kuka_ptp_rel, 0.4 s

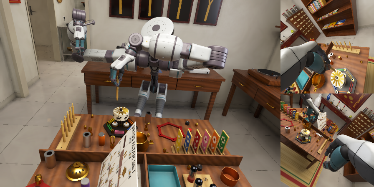R joints 11 80 80 124 108 -103 13, 422 -477 1154, 0 0 -100, 94 34 0, 24, tips 21 35 153, 30 80 155, 6 81 154. L joints 149 24 -87 114 79 -77 68, 638 -140 1065, 1 -1 -100, -90 44 -2, 0, tips 23 -52 152, 30 -70 153, 5 -73 152. Torso joints 269. Base. Camera 1547 155 1475, -88 -15 -44, -21 97 8

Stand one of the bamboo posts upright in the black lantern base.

R: PTP_REL {A1 -0.06, A2 -0.08, A3 -0.09, A4 0.02, A5 -0.08, A6 0.07, A7 -0.07}
L: PTP_REL {A1 -0.82, A2 8.47, A3 -4.57, A4 9.86, A5 -5.42, A6 -5.05, A7 13.79}
L: GRIP(0.3)
